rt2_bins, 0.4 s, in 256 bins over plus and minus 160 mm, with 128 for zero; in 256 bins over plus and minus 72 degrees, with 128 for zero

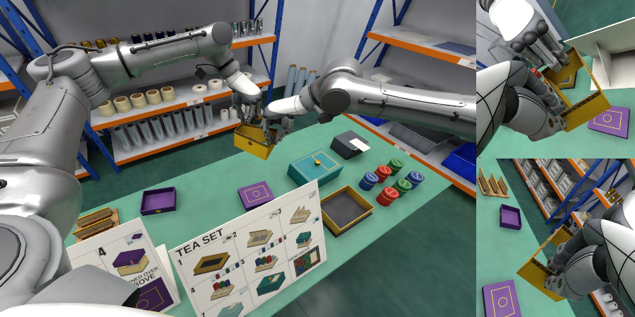R 592 78 324, 2 6 -100, 8 99 7, 0, tips 17 42 134, 26 55 135, 6 54 134, -11 46 60. L 651 179 327, 0 -1 -100, 15 99 -1, 0, tips 17 -43 134, 26 -56 136, 8 -56 135, -11 -46 60. Base. Head 19 46. Camera 134 27 708, 66 23 -72, 33 -95 0

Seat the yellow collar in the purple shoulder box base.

0 128 188 87 128 128 135 255 128 128 128 128 128 128 128 128 128 128 128 128 111 186 87 128 127 122 255 128 128 128 128 128 128 128 128 129 128 128 128 128 128 128 128 128
